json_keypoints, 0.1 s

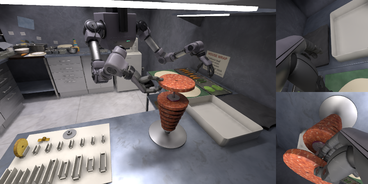R 672 -177 334, 56 82 11, 9 7 -99, 14, tips 15 32 124, 22 61 125, 5 61 124, -12 43 56, -28 40 51. L 592 425 207, 0 0 -100, -100 0 0, 96, tips 15 12 123, 26 -105 124, 5 -106 125, -16 -106 122, -40 -102 103. Base. Camera 1020 -592 590, -67 55 -50, 63 78 1
{"right": {"points": [604.9, -275.0, 320.7, 670.8, -177.8, 350.7, 673.7, -175.3, 316.9], "thumb": [14.7, 31.8, 124.2], "index": [21.7, 61.1, 124.6], "middle": [5.0, 60.6, 124.4], "ring": [-11.8, 42.8, 55.9], "little": [-27.7, 39.8, 50.7]}, "left": {"points": [591.5, 424.9, 326.9, 533.6, 424.8, 206.8, 649.6, 424.8, 206.9], "thumb": [15.0, 12.0, 123.1], "index": [25.9, -105.4, 124.4], "middle": [5.0, -106.2, 125.3], "ring": [-16.1, -106.4, 121.7], "little": [-39.7, -102.0, 103.2]}, "base": [0.0, 0.0, 0.000]}

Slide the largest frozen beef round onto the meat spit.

{"right": {"points": [605.9, -275.0, 297.6, 672.4, -177.3, 320.7, 674.1, -175.8, 300.9], "thumb": [19.0, 65.7, 108.3], "index": [20.7, 46.0, 119.4], "middle": [5.0, 47.4, 119.3], "ring": [-11.7, 42.9, 56.0], "little": [-27.5, 39.9, 50.6]}, "left": {"points": [592.0, 424.6, 327.0, 534.1, 424.5, 207.0, 650.1, 424.5, 207.1]}}
